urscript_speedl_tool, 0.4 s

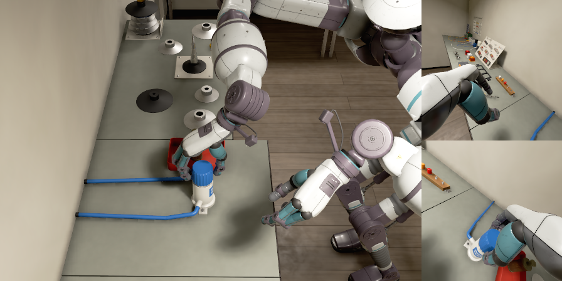R -36 996 891, 0 100 2, -100 0 -8, 60, tips 21 18 153, 30 98 155, 6 98 155. L 122 866 669, -66 72 21, 30 0 95, 27, tips 21 -26 153, 22 -91 155, 9 -54 93. Camera 1114, -1 70 71, 100 1 0

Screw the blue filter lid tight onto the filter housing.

speedl(in_tool([0.000, 0.000, -0.002, 0.00, 0.00, -1.04]), a=5) # right
rq_move(147) # right
set_thumb([0.000, -0.002, 0.000]) # right
set_index([0.000, -0.012, 0.000]) # right
set_middle([0.000, -0.020, 0.000]) # right
speedl(in_tool([0.000, 0.000, 0.000, 0.00, 0.00, 0.00]), a=5) # left
rq_move(199) # left
set_thumb([0.000, 0.000, 0.000]) # left
set_index([0.000, 0.000, 0.000]) # left
set_middle([0.000, 0.000, 0.000]) # left
